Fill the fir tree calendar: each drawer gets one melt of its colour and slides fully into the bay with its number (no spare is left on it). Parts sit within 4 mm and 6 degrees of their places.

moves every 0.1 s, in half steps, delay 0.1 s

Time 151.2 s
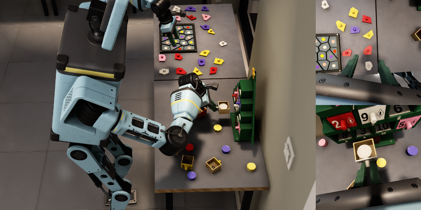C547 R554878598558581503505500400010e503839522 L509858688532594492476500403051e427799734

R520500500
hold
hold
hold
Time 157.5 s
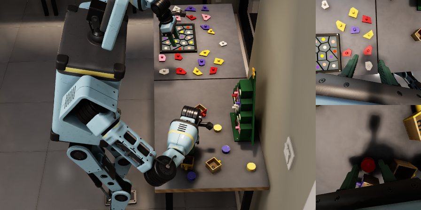C547 R522900560501600501530500404050e490843488 L509858688532594492476500403051e427799734

R500500500500500500483
hold
hold
hold
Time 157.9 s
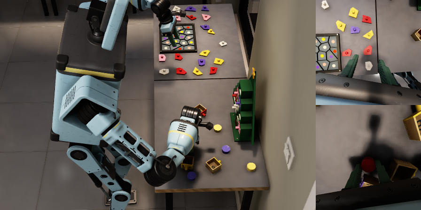C547 R522900560501600501530500404035e490843488 L509858688532594492476500403051e427799734

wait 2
R500474500
R502450504
R504442516500498500500e523476508
R507450532500494500500
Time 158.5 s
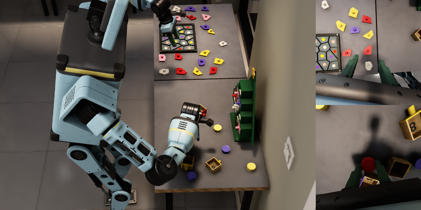C547 R522892561502600501530500405035e492840489 L509858688532594492476500403051e427799734

R516470560500486500500
R523490588500478500500
R527500601500476500500
R528502603500476500500
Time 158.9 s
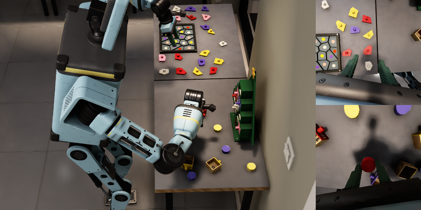C547 R526888578501600501543500410035e500839505 L509858688532594492476500403051e427799734

R526502604500476500500
R526502604500476500500
R528502603500476500500e514476607
R525502598502476499500e507472601
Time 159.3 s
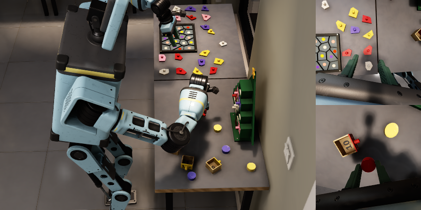C547 R532889601501600500559500419035e505836528 L509858688532594492476500403051e427799734

R521500578501482497500
R513502551501488497500
R506500526502494499500
R503500507
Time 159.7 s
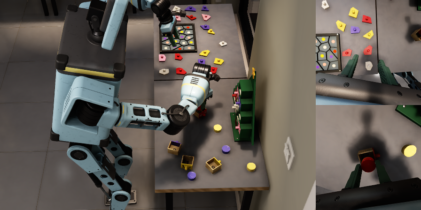C547 R536889613501600501567499426035e504832542 L509858688532594492476500403051e427799734

hold
hold
R500514500
R502528499
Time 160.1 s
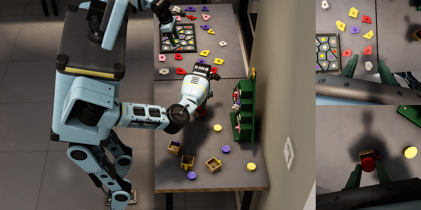C547 R536890613502600501567500426035e504833542 L509858688532594492476500403051e427799734

R501532497
R501526497
R500516500
hold
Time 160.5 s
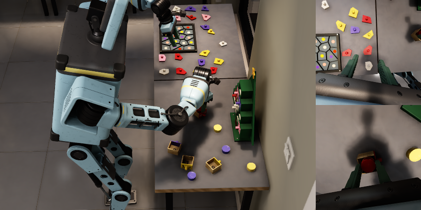C547 R536895613502600501567500426035e503835542 L509858688532594492476500403051e427799734

hold
R500500500497500499510
hold
R500500500500500500500
hold
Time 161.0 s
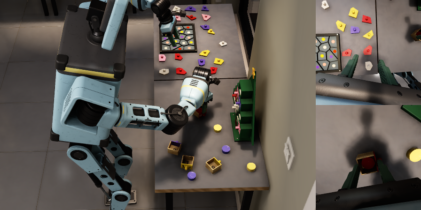C547 R536895613502600500567499426045e503835543 L509858688532594492476500403051e427799734

hold
hold
R498496501
R500494500500500500517
hold
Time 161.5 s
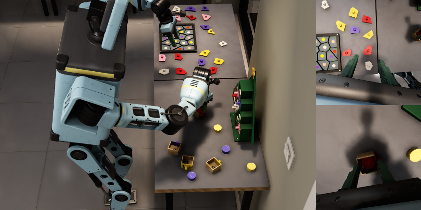C547 R536895613502600500567499426045e503835543 L509858688532594492476500403051e427799734

hold
hold
hold
hold
R496510502500498500500
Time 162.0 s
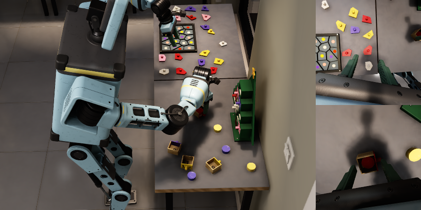C547 R536895613502600500567499426062e503834543 L509858688532594492476500403051e427799734

R496520502
R496516502
hold
R501500502
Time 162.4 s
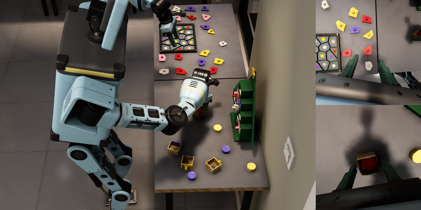C547 R535897614502600500567499426062e502836543 L509858688532594492476500403051e427799734

R501500502500500500481
hold
hold
hold
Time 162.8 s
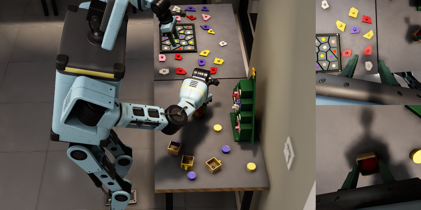C547 R536897614502600500567499426047e502836544 L509858688532594492476500403051e427799734

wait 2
R500488500
R500478500500504500500
R502482499500520500500
R500494500501540502500
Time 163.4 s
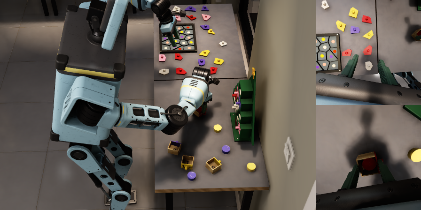C547 R536894614502600500565499424047e503835543 L509858688532594492476500403051e427799734

R500500500501564502500
R499502498500582500500e496510500
R499502498500590500500
R500500500500592500500
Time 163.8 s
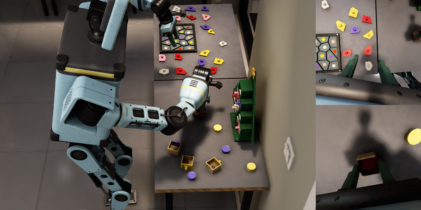C547 R536894614501600501519501402047e501837543 L509858688532594492476500403051e427799734

R498500501500592500500
R498500501498592501500
R500500500500592500500
R500502500499588498500e491514504
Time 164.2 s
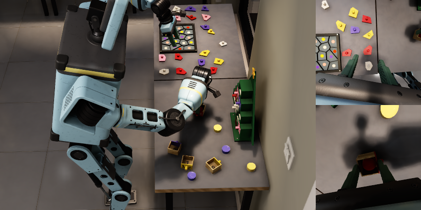C547 R536894614501600501451501413047e498841545 L509858688532594492476500403051e427799734

R500502500500572500500
R500500500500552500500
R500506500500528500500
R498512501500510500500
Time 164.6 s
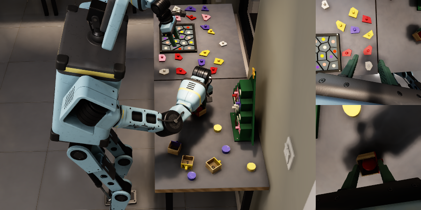C547 R536894614502600501416502445047e497843545 L509858688532594492476500403051e427799734

R498514501
R500512500
hold
R500502500500500500516
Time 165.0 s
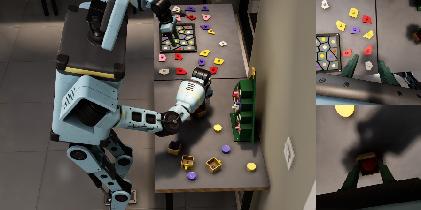C547 R536897614502600501415502447047e496844546 L509858688532594492476500403051e427799734

hold
hold
hold
hold
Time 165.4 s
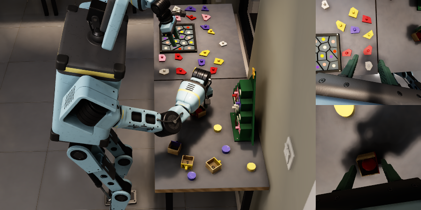C547 R536897614502600501415502447063e496844546 L509858688532594492476500403051e427799734

hold
R502476499
R502456499499498498467
R500460500497494497500
R497478497495488498500
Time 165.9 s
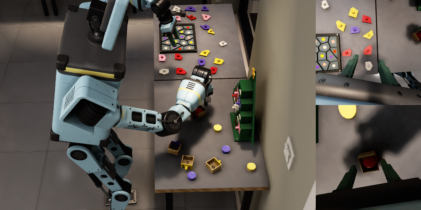C547 R536891614503600501416503446047e497842545 L509858688532594492476500403051e427799734

R493490494494478496500
R492498490491472493500
R492502490490468491500
R492504490490466491500e508492488
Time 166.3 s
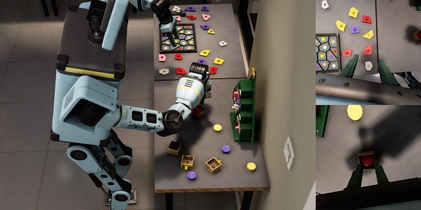C547 R534890612507600495426502432030e498842544 L509858688532594492476500403051e427799734

R492504490492464490500
R492504492492464490500
R491504493492466490500
R491502493493466488500
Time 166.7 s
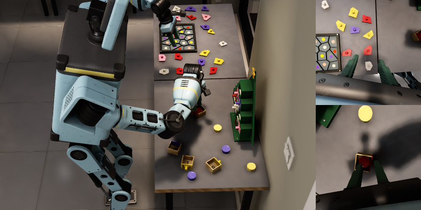C547 R532891610517598491447501415030e500841541 L509858688532594492476500403051e427799734

R491502495495466487500
R493504494495466487500
R493504494495466489500
R493502494497464488500
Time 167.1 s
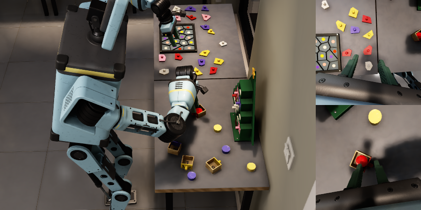C547 R530891609528596493471501404030e500841536 L509858688532594492476500403051e427799734

R493502494498464486500e507494471
R491504495498466486500e507492471
R492502497499466487500e507494471
R492502497501466487500
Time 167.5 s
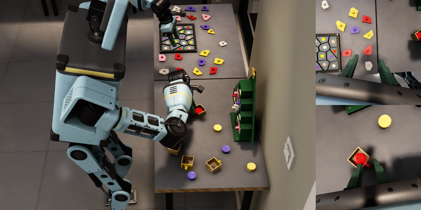C547 R528892608539592500498501400030e502840530 L509858688532594492476500403051e427799734

R490502498501466487500
R490502498501466487500
R490504498503466486500
R490504498505466487500
